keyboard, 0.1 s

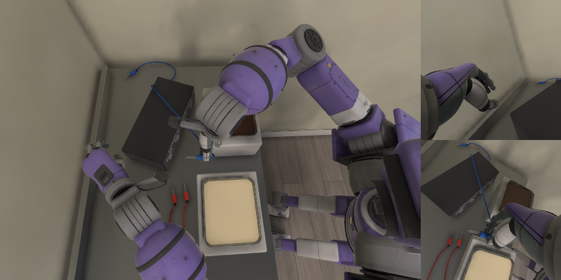R 4 553 183, -10 87 -49, 10 50 86, 6, tips 13 36 124, 25 56 126, 6 57 125, -10 43 56. L -249 555 185, -27 80 54, 72 54 -43, 24, tips 15 -27 125, 24 -66 125, 6 -66 125, -10 -40 67. Base. Camera 749, 3 93 38, 100 -3 0

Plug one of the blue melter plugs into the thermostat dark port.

R> x6 B -2 14 -1.6
